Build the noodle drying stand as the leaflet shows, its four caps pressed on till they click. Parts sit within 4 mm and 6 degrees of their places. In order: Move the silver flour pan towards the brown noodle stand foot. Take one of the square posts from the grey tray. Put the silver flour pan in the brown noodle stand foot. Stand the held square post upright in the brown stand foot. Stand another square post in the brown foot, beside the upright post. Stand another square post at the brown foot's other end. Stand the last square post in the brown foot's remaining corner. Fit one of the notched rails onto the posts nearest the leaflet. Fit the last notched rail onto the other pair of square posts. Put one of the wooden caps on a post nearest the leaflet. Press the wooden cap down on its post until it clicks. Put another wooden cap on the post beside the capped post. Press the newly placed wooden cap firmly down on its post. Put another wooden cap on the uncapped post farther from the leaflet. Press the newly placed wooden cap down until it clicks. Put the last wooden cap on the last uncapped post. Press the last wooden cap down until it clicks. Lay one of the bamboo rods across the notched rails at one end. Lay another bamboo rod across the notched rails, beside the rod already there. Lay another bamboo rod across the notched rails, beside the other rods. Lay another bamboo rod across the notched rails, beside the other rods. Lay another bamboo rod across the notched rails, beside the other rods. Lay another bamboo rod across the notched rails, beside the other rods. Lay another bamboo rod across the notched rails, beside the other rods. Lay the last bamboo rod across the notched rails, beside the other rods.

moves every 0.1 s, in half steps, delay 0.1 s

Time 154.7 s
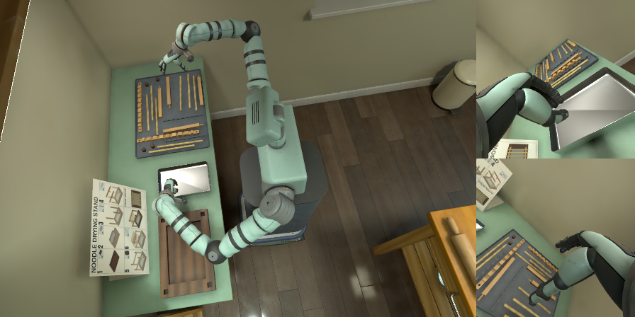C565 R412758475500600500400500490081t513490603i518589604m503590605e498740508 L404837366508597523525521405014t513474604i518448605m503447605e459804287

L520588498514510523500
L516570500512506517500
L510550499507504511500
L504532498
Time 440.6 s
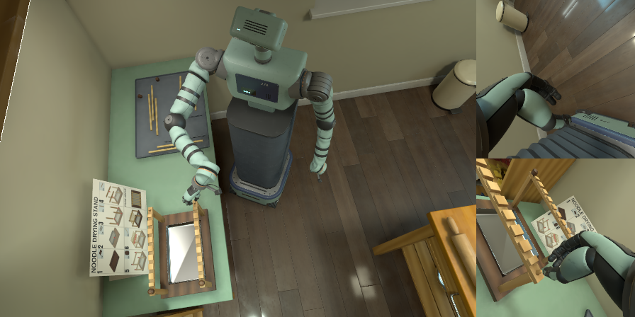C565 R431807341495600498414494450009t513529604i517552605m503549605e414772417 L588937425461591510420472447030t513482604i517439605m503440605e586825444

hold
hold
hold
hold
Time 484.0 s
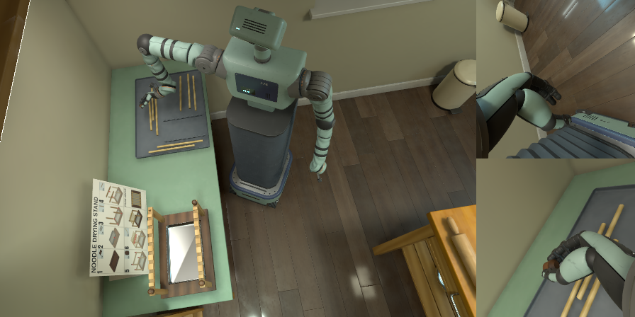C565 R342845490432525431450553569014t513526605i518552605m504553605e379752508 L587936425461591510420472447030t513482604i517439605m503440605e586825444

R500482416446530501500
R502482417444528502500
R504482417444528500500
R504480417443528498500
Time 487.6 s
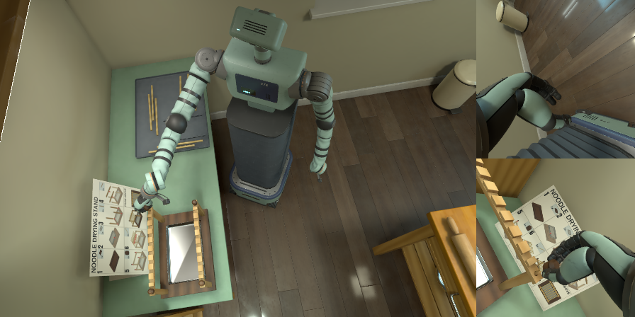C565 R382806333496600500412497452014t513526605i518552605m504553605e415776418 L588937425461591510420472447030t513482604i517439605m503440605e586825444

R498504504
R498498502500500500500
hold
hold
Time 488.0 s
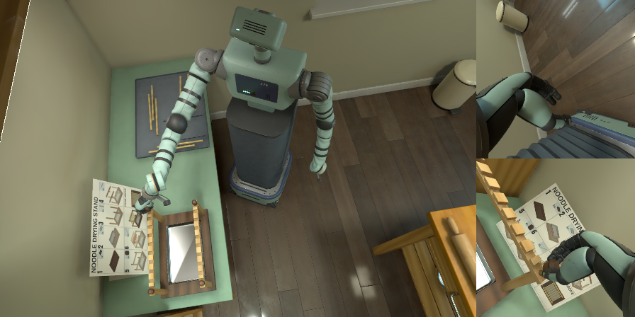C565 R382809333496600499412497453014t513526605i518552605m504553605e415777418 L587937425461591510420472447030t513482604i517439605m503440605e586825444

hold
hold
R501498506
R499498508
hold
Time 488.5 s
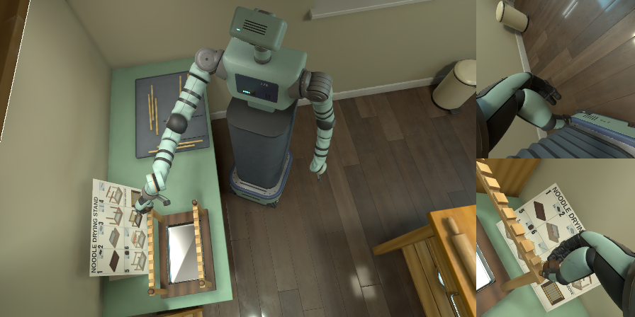C565 R382809333496600499412497452014t513526605i518552605m504553605e415777418 L587937425461591510420472447030t513482604i517439605m503440605e586825444

hold
hold
R500500504502500500500
R500504504502500498500
R500504504
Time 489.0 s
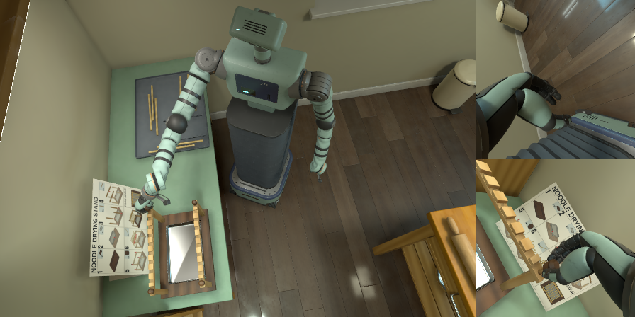C565 R382809334496600500412497452014t513526605i518552605m504553605e415777418 L587937425461591510420472447030t513482604i517439605m503440605e586825444

R498504502
R498506502
R500508502
R502510504
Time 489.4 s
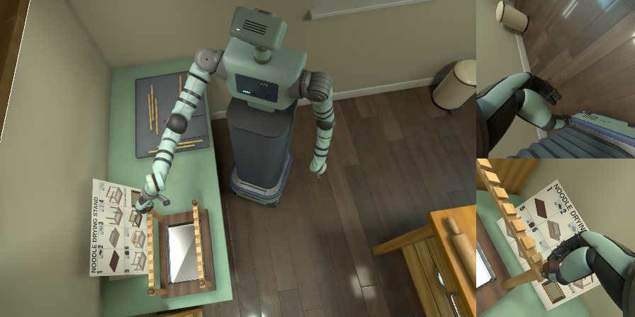C565 R382811334497600500412498453014t513526605i518552605m504553605e415777418 L587937425461591510420472447030t513482604i517439605m503440605e586825444

R500510504
R500510502
R500508502
R500504502
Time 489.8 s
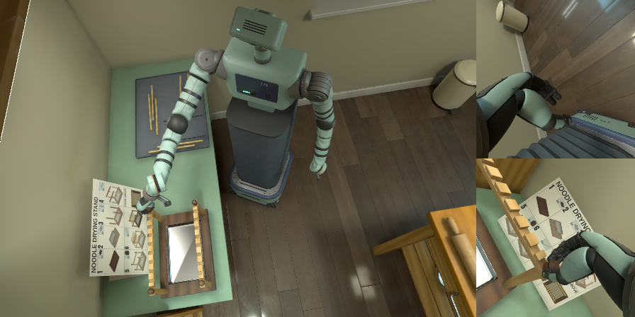C565 R382814334497600500412498452014t513526605i518552605m504553605e415778419 L587937425461591510420472447030t513482604i517439605m503440605e586825444

hold
hold
hold
Rt499500500i500501500m499500500
R498498502t501500500i500499500m500499500
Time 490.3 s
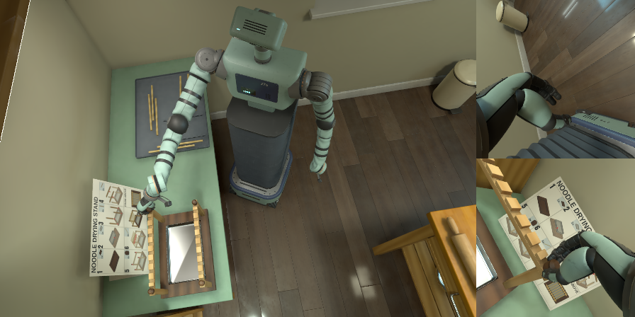C565 R382815334497600500412498452014t513526605i518551605m504553605e415778419 L588937425461591510420472447030t513482604i517439605m503440605e586825444

Rt500499500i500501500m500501500
Rt500499500i500502500m501502500
R500496504t500498500i500503500m500503500
R500494504t500497500i500503500m500503500
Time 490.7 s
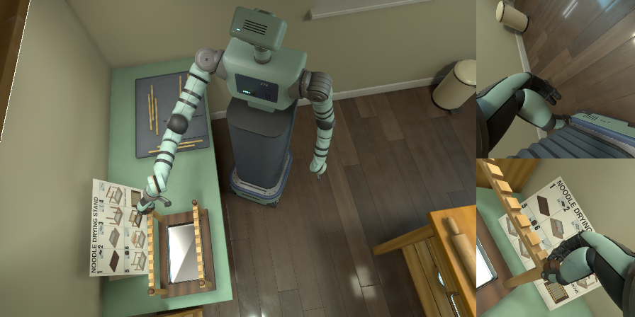C565 R382815334497600500412498452017t513524605i518553605m504555606e415778419 L587937425461591510420472447030t513482604i517439605m503440605e586825444

R500484502t500496500i500505500m500504500
R500474502m500502500
R499472506502500496500
R497476508501500494500m499500500
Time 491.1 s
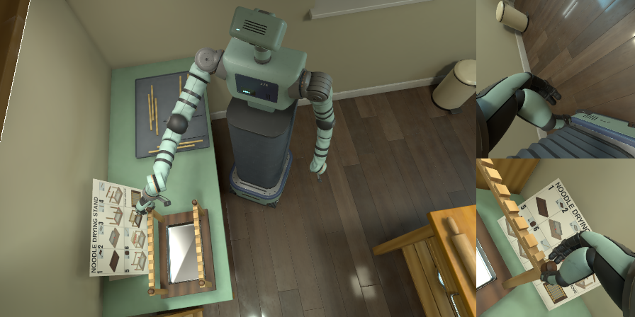C565 R382812334497600500412498452025t513520605i518558605m504559606e415778418 L587937425461591510420472447030t513482604i517439605m503440605e586825444

R499484506500500496500
hold
R500496502
hold
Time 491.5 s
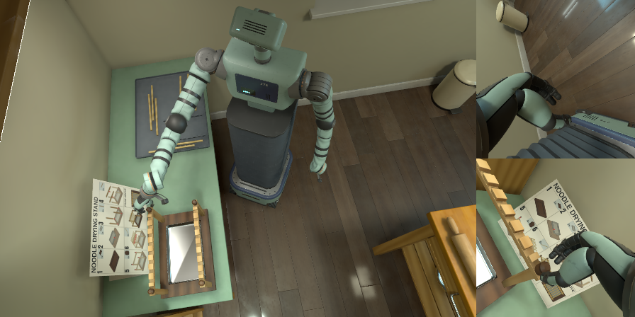C565 R381809335500600501412501452026t513520605i518559605m503559606e414777418 L587937425461591510420472447030t513482604i517439605m503440605e586825444

Rt500505500i500497500m500496500
R502496502t500507500i500494500m500494500
R504494502498500500500
Rt500507500i500494500m500494500
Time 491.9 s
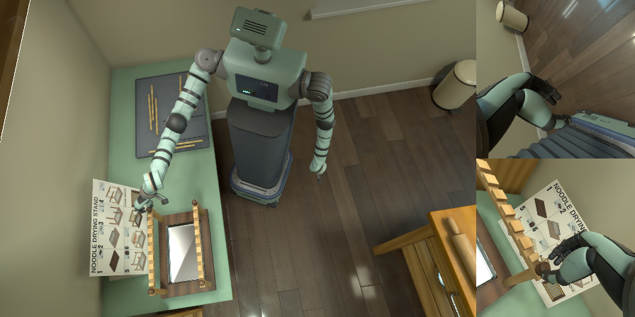C565 R382809334500600501412501452018t513524605i518555606m503555606e414777418 L587937425461591510420472447030t513482604i517439605m503440605e586825444

R500498502t500506500i500494500m500494500
Rt500506500i500494500m500494500
R500498502t500507499i500494499m500494499
Rt500507499i499494499m500494499
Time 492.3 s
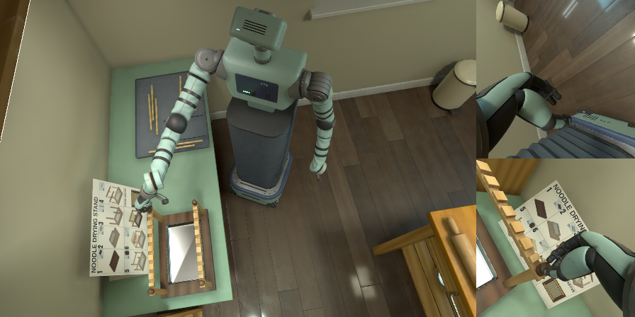C565 R382809334500600500412500452004t513531605i518548606m503548606e414777418 L587937425461591510420472447030t513482604i517439605m503440605e586825444

Rt500503500i499496500m500498500
R500498502t501510496i499494498m500497499
R500500502t503524488i499484492m501492496
R500504504t506536477i498476486m501487493
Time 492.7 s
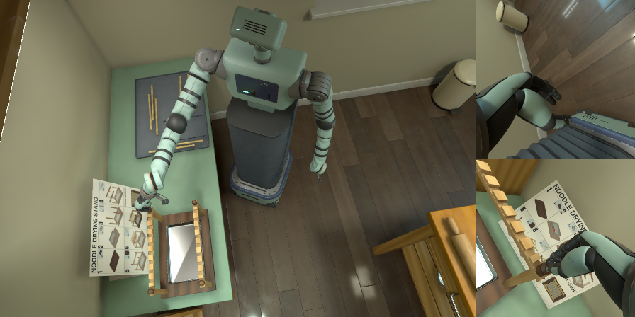C565 R382809334500600500412500452000t513537604i517544605m503544605e414777418 L587937425461591510420472447030t513482604i517439605m503440605e586825444

R500506504t505529483i499479489m501490495
R500510504t504519489i500486493m500494497
R500516502t503510495i500493497m500497499
R498524502t503511494i500493497
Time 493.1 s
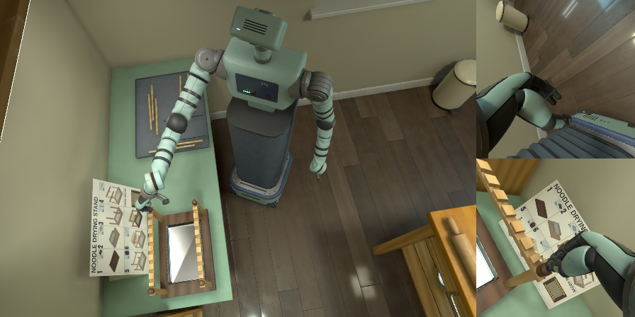C565 R382810334500600499412500452000t510541602i516540604m503541604e414777419 L588937425461591510420472447030t513482604i517439605m503440605e586825444

R498528502t506525484i500484491m501492496
R496528502t507532477i498479487m501490494
Rm501490494
R496528500i498480487
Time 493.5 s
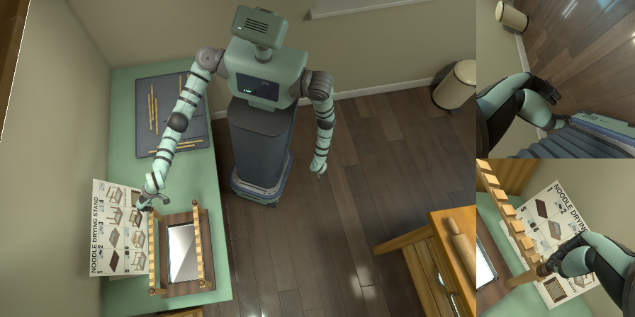C565 R382810334499600499412499452000t511542601i517538603m503541603e415777418 L588937425461591510420471447030t513482604i517439605m503440605e586825444

hold
hold
hold
R496506502t507530479i498482488
R496488502t505519488i499490493m500496497
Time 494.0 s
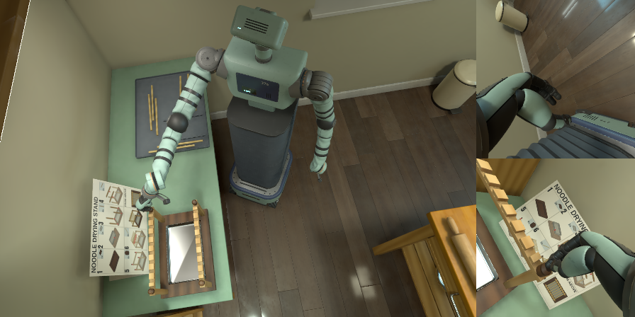C565 R382810334499600499412499452000t511543601i517538603m504541603e415777418 L588937425461591510420471447030t513482604i517439605m503440605e586825444

R496486500t502495500i500507500m500509501
R498488502t502478503i501518502m500513501
Rt502475504i501520503m500516502
R503494506m500512502
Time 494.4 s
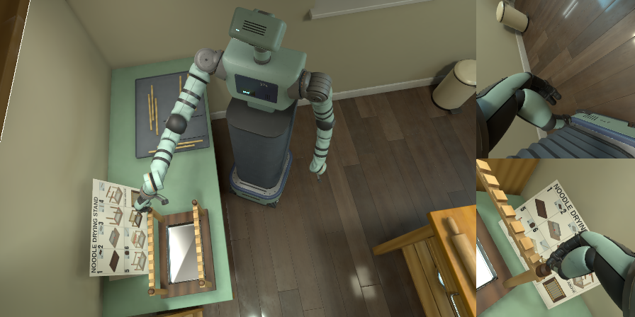C565 R381809334500600500412500452000t511541601i518544603m503548604e415777418 L587937425461591510420472447030t513482604i517439605m503440605e586825444

R500504502i499508501m500507501
R498512500i499502500
R498516500
R500516500
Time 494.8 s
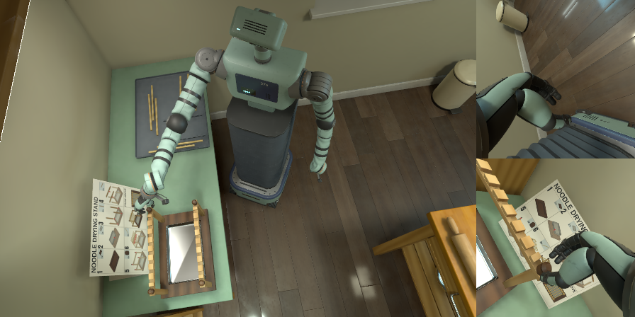C565 R382810334500600500412500452029t513519605i518560606m503560605e415777418 L588937425461591510420472447030t513482604i517439605m503440605e586825444

R500516502
R500514504
R500508504
hold
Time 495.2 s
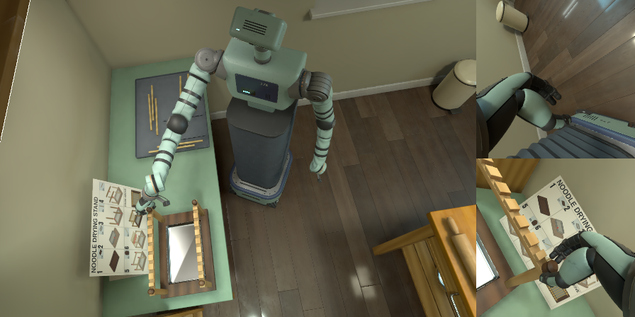C565 R382814334500600500412500452029t513518605i517560606m503560605e415778419 L587937425461591510420472447030t513482604i517439605m503440605e586825444

hold
hold
Rt500507500i500494500m500495500
R500494502
Rt500507500i500494500m500495500
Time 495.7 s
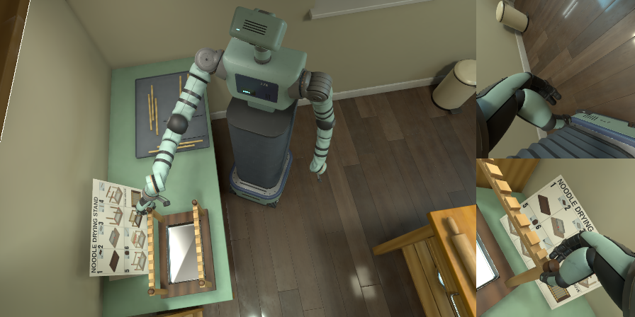C565 R381815334500600500412500452024t513521605i517557606m503558605e415779419 L587937425461591510420472447030t513482604i517439605m503440605e586825444

Rt500506500i500494500m500495500
Rt500506500i500494500m500495500
Rt500502499i500498499m500499499
R500496504t500506498i500497499m500499499
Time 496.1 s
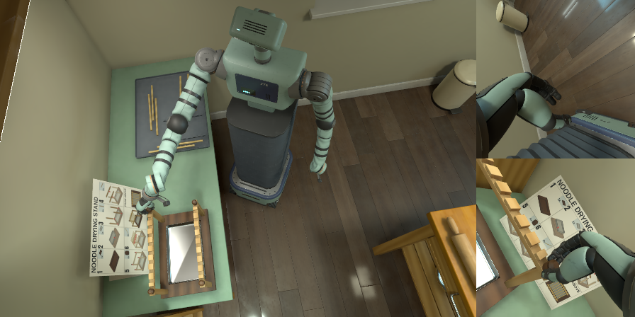C565 R381814334500600500412500452015t513525606i518552606m503554606e415778419 L587937425461591510420472447030t513482604i517439605m503440605e586825444

R500494504t501511496i500495497m500498498
R500492502t501513496i500493498m500496499
R500490502
Ri499492498
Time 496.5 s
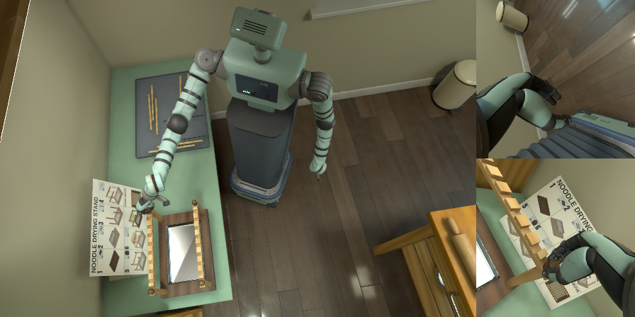C565 R381814334500600500412500452014t513527604i518552605m503554605e415778419 L587937425461591510420472447030t513482604i517439605m503440605e586825444

Rm501495498
hold
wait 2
R500500504t500506499i500496499m500498499
R502504504t500501500i501500500m499500500
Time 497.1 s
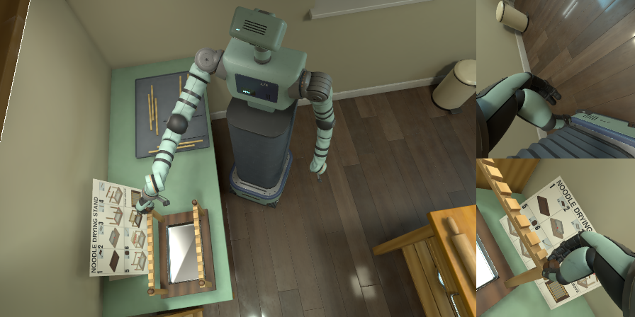C565 R381814334500600500412500452014t513527605i518552606m504554605e415778419 L587937425461591510420472447030t513482604i517439605m503440605e586825444

Rt500499500i500501500m500501500
R500494504t500499500i500502500m500502500e494494501
R497476510500502500500t500498500i499502500m500502500
R496458522t500498500i500503500m500503500
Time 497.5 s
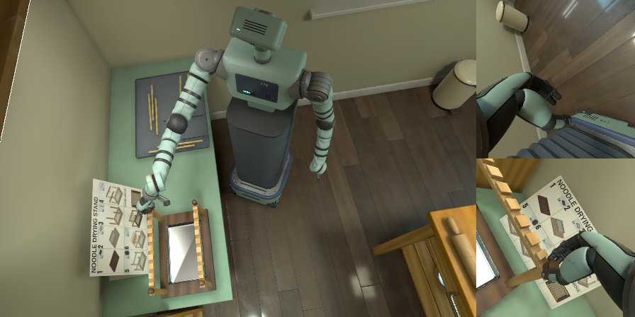C565 R382814334500600500412500453018t513524605i518554606m504556606e415778419 L587937425461591510420472447030t513482604i517439605m503440605e586825444

R495458547500502500500t500493499i500507499m500506499
R487466574500504500500t500494500m500504500
R482484598500506500500t500496500i500504500m500502500
R479502615502508500500t500499500
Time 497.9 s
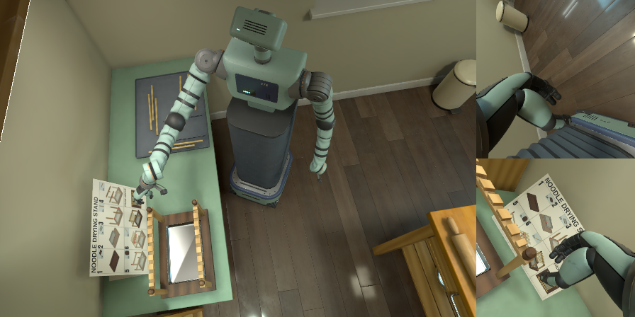C565 R380806346500600499411499455029t513519605i518560605m503561605e410785426 L587937425461591510420472447030t513482604i517439605m503440605e586825444

R478514623502510500500e486572580
R480522625502510500500e490568585
R480526623504508498500e499562587
R478528623504508498500e503554588
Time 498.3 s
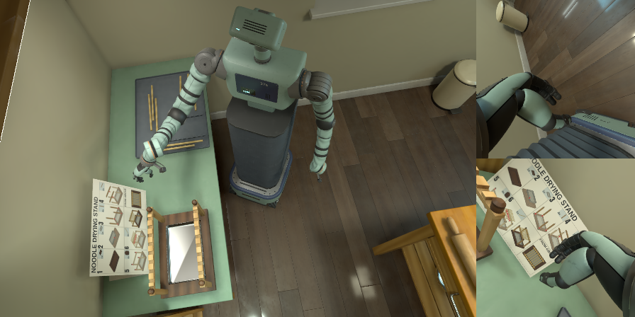C565 R375810373500600498408499460029t513519605i518560606m503560605e407802444 L587937425461591510420472447030t513482604i517439605m503440605e586825444

R478530623502508500500e505550594
R480532623502508500500e508542600
R482534622504508500500e508534604
R480536621502508500500e509524612
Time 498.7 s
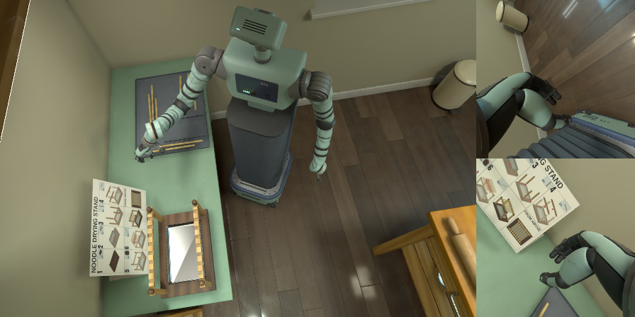C565 R371817399500600499406500466029t513519605i518560606m503560605e408813465 L587936425461591510420472447030t513482604i517439605m503440605e586825444

R480540621502508500500e512516617
R482542618502508500500e516506619
R482542616502508500500e522498620
R482544616502508500500e528488618
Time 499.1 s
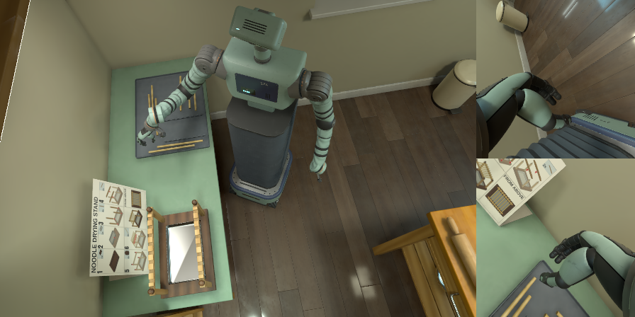C565 R367826426500600499404500471029t513519605i518560606m503560605e411816492 L587937425461591510420472447030t513482604i517439605m503440605e586825444

R481546614502508500500e534480615
R481548612502508498500
R481548610500508500500
R483552610500508500500
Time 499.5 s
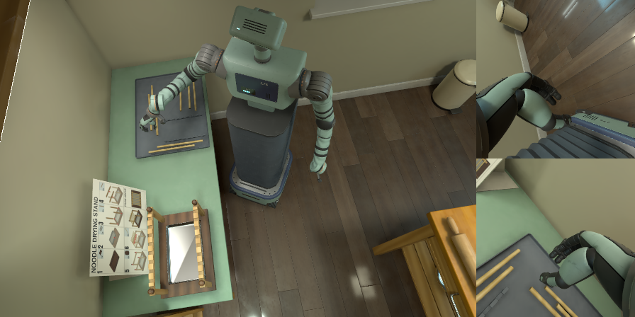C565 R362837451501600500403501477029t513519605i518560606m503560605e418812517 L587936425461591510420472447030t513482604i517439605m503440605e586825444

R483554610500508500500
R483554608500506500500
R484556602502506502500
R485556594500506502500
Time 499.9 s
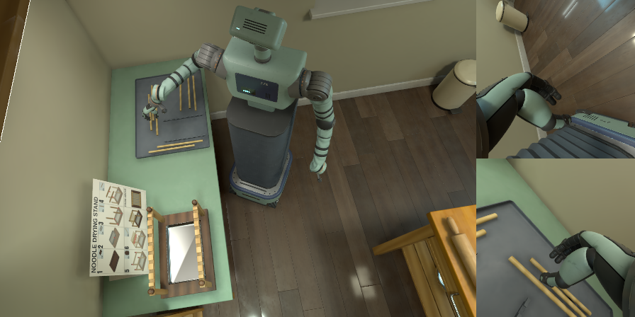C565 R358849476501600500402501482029t513519605i518560606m503560605e429806534 L587936425461591510420472447030t513482604i517439605m503440605e586825444

R488548580500506500500
R490540559
R495534531
R499528508500502500500
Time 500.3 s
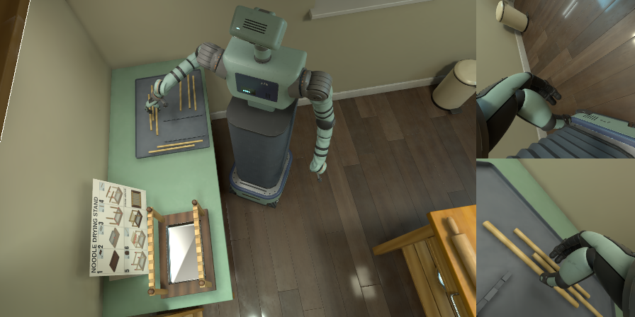C565 R356860492501600500401500485029t513519605i518560606m503560605e435802541 L587936425461591510420472447030t513482604i517439605m503440605e586825444

R500516498
hold
hold
hold
hold
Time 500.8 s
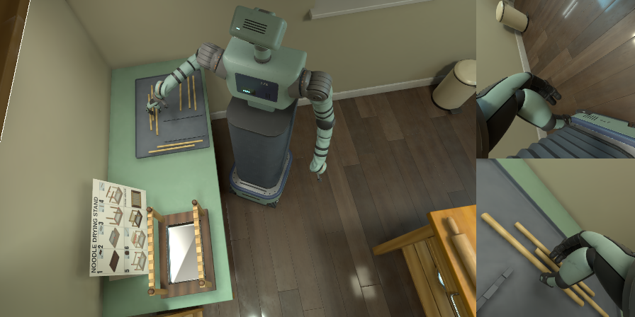C565 R356863492501600500401501486029t513519605i518560606m503560605e436803540 L587936425461591510420472447030t513482604i517439605m503440605e586825444

hold
R499498494
hold
hold
hold
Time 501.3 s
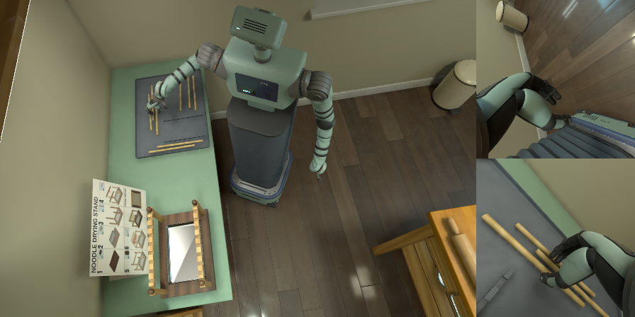C565 R356863492501600499401501486029t513519605i518560606m503560605e436803539 L587936425461591510420472447030t513482604i517439605m503440605e586825444

Rt500504500i500496500m500496500
Rt500508499i500495499m500498500
Rt500501500i500498500m500499500
Rt500504499i500496499m500498499
R502500498501500494500t501513496i500491497m500494498
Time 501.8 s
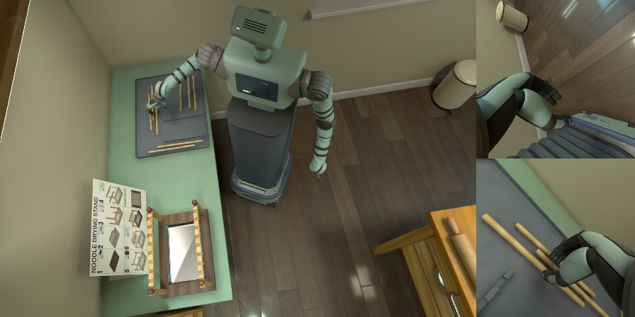C565 R356863492501600499401501486022t513523604i518557605m503558605e436803539 L587936425461591510420472447030t513482604i517439605m503440605e586825444

R504510498505498473500t499500500i500499500m500499500
R502518500507498465500t500506499i500497500m500498500
R500520500504500480500t499493502i500505502m500502501
R502516498501500494500
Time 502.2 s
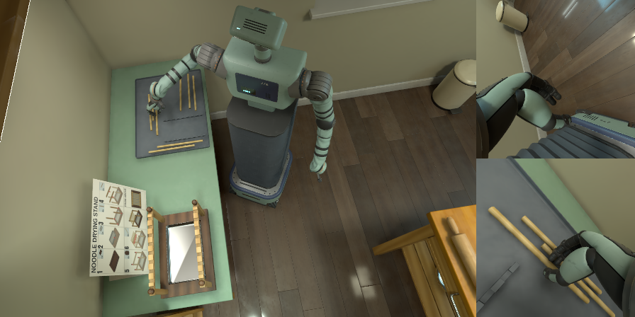C565 R357867492517598503403518485013t513528603i518552605m503555605e429801539 L587936425461591510420472447030t513482604i517439605m503440605e586825444

R510504499t500494501
R516500500i500504501
R516502502i500504501
R514502501i500504501
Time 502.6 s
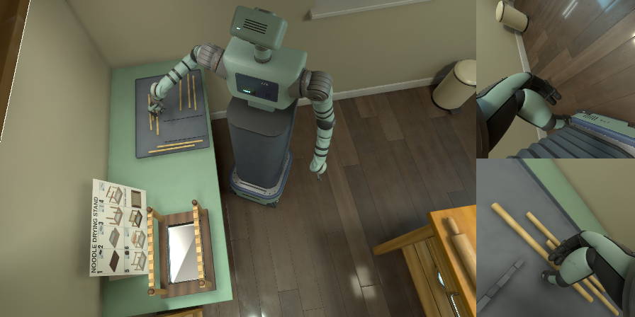C565 R359868492518598503403519485020t513523604i518554605m504556605e429801539 L588937425461591510420472447030t513482604i517439605m503440605e586825444

R514502501m500501501
R512500501i500504500
R508492499
R502488498
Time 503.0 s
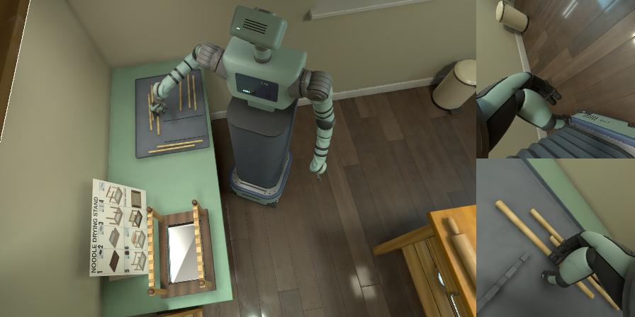C565 R362868493519598503403519485022t513523604i518557605m504556605e432801540 L587937425461591510420472447030t513482604i517439605m503440605e586825444

R500490498i500499500
R494492499499500506500i500498500
R481494496497500526500
R477494494496500537500
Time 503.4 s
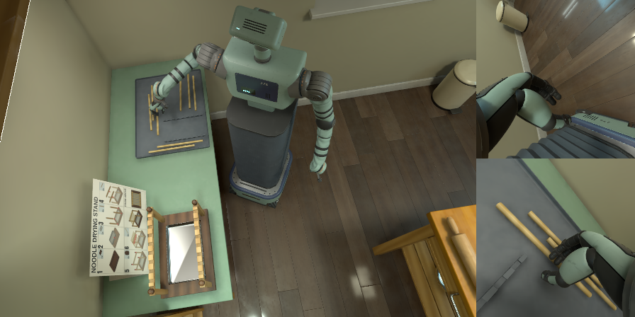C565 R360867493514599502402514485022t513522604i518557605m504557606e432801540 L587936425461591510420472447030t513482604i517439605m503440605e586825444

R487496495496500522500i500499500
hold
R500498498
hold
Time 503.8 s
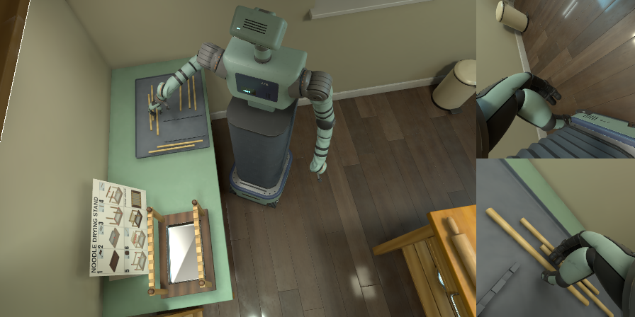C565 R357866492500600500401500485021t513522604i518556605m504557606e437804539 L587937425461591510420472447030t513482604i517439605m503440605e586825444

R500496498501500492500
R502494498505500473500
R502498500507500465500
R500508498504500478500
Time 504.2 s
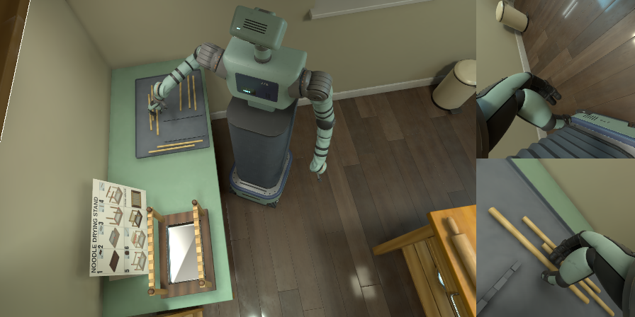C565 R358866492513599502402513485021t513522604i518556605m504557606e433802539 L587937425461591510420472447030t513482604i517439605m503440605e586825444

R502512498
R506506499
R510502501
R510502501m500501500
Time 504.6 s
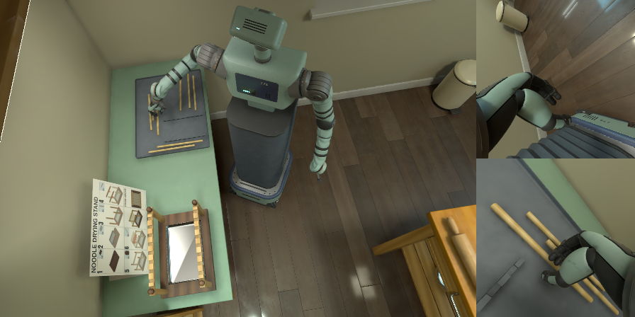C565 R359868492519598503403519485020t513522604i518554605m504555605e429801539 L588937425461591510420472447030t513482604i517439605m503440605e586825444

R508502499i500503501
R508502499
R508500499
R504494500i501503501m500502501
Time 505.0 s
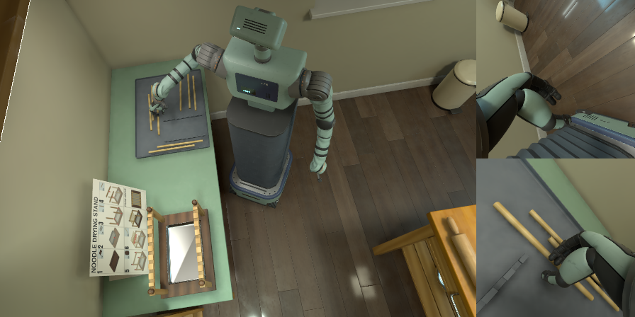C565 R361868492519598503403519485020t513522604i517555605m504555605e431801540 L587936425461591510420472447030t513482604i517439605m503440605e586825444

R502490500
R500490500i500501500m500501500
R494492497499500506500i500499499m500499500
R479494494495500527500
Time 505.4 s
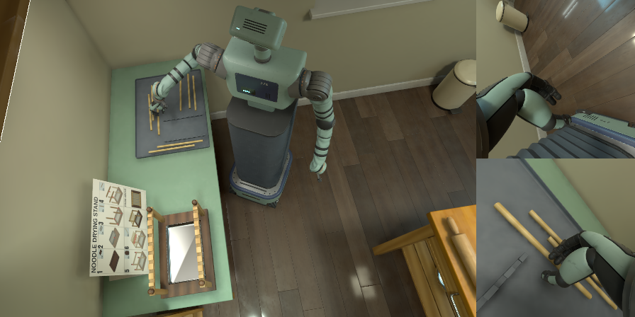C565 R361867493518598503403518485022t513522604i518557606m504557605e431801540 L587936425461591510420472447030t513482604i517439605m503440605e586825444

R473494495496500537500
R485496495498500522500
hold
hold
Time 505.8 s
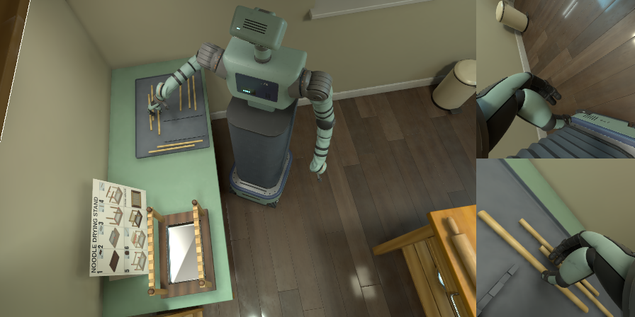C565 R357866492501600500401501485021t513522604i518556605m504556605e436804539 L587937425461591510420472447030t513482604i517439605m503440605e586825444

hold
hold
R506506499
R510516501
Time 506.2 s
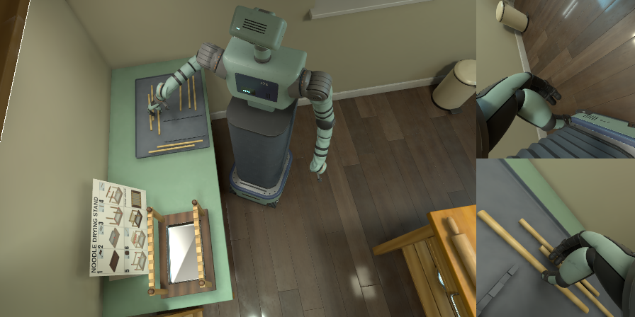C565 R357867492501600500401501485021t513522604i518556605m504556605e436804539 L587936425461591510420472447030t513482604i517439605m503440605e586825444

R508520501498500500500
R504520500
R502512498
hold
